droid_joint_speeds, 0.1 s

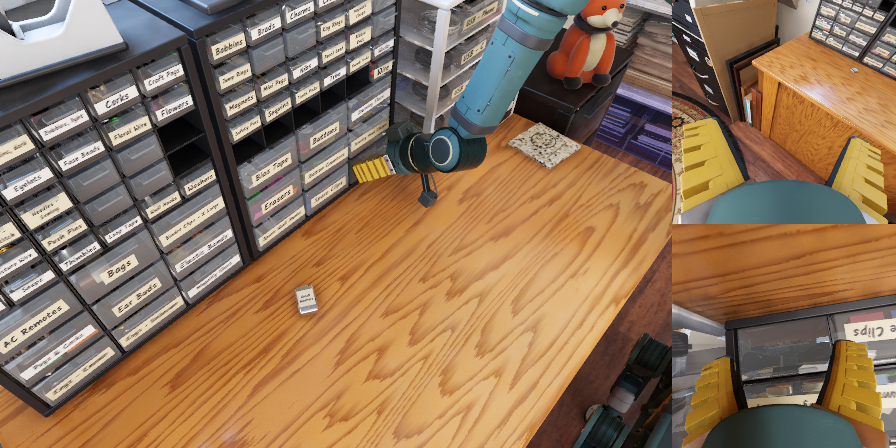R joints 90 42 18 107 22 -47 156, 170 -773 59, 0 -82 -57, 100 -1 0, 76. L joints -14 28 -16 131 105 42 21, 505 35 254, 44 -76 -48, -86 -52 3, 87. Torso joints 110. Camera 701 -328 658, -45 -48 -75, -70 71 -4

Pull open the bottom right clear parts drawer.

[0.00, 0.00, 0.00, -0.01, 0.00, 0.01, 0.00, 0.45, -0.01, 0.00, 0.00, 0.00, 0.01, -0.01, -0.01, 0.00, 0.000]
